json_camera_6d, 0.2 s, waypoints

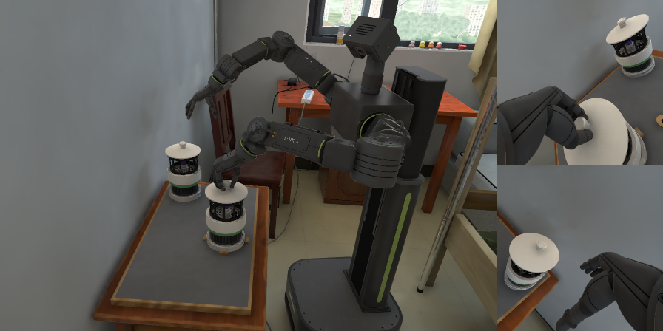R -169 -180 1317, -3 89 46, -99 2 -10, 81, tips 13 -10 103, 18 89 104, 3 90 105, -11 90 102, -24 88 86. L -66 53 1022, -6 87 48, 100 9 -3, 13, tips 12 -21 104, 18 -46 105, 3 -47 105, -10 -41 102, -23 -42 92. Base. Camera 742, 3 -88 -46
{"right": {"position": [-0.169, -0.180, 1.317], "rotation": [0.101, 0.465, -0.880, -0.994, 0.018, -0.104], "gripper": 0.081, "thumb": [0.013, -0.010, 0.103], "index": [0.018, 0.089, 0.104], "middle": [0.003, 0.090, 0.105], "ring": [-0.011, 0.090, 0.102], "little": [-0.024, 0.088, 0.086]}, "left": {"position": [-0.066, 0.053, 1.022], "rotation": [0.072, -0.479, 0.875, 0.996, 0.088, -0.034], "gripper": 0.013, "thumb": [0.012, -0.021, 0.104], "index": [0.018, -0.046, 0.105], "middle": [0.003, -0.047, 0.105], "ring": [-0.010, -0.041, 0.102], "little": [-0.023, -0.042, 0.092]}, "base": [0.000, 0.000, 0.000]}

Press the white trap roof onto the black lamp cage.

{"right": {"position": [-0.171, -0.179, 1.316], "rotation": [0.101, 0.467, -0.879, -0.994, 0.020, -0.104], "gripper": 0.081, "thumb": [0.013, -0.010, 0.103], "index": [0.018, 0.089, 0.104], "middle": [0.003, 0.090, 0.105], "ring": [-0.011, 0.090, 0.102], "little": [-0.024, 0.088, 0.086]}, "left": {"position": [-0.067, 0.066, 1.028], "rotation": [0.071, -0.481, 0.874, 0.996, 0.082, -0.036], "gripper": 0.000, "thumb": [0.014, -0.036, 0.101], "index": [0.017, -0.038, 0.103], "middle": [0.004, -0.042, 0.104], "ring": [-0.010, -0.040, 0.102], "little": [-0.023, -0.042, 0.092]}, "base": [0.000, 0.000, 0.000]}
